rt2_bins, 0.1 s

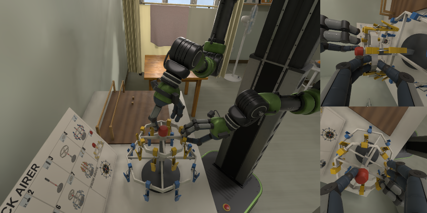R 543 -76 262, -6 0 -100, -100 2 6, 65, tips 0 -44 146, 12 38 146, -12 38 147. L 507 -11 220, 80 -54 -26, -21 15 -97, 9, tips 0 15 144, 12 -11 145, -12 -12 146. Base. Camera 868 262 662, -53 -61 -58, -77 64 3

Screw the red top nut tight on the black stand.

0 124 132 128 128 128 128 140 128 129 128 128 128 128 128 128 128 128 128 128 128 128 128 255 128 128 128 128 128 128 128 128 128 128 128 128
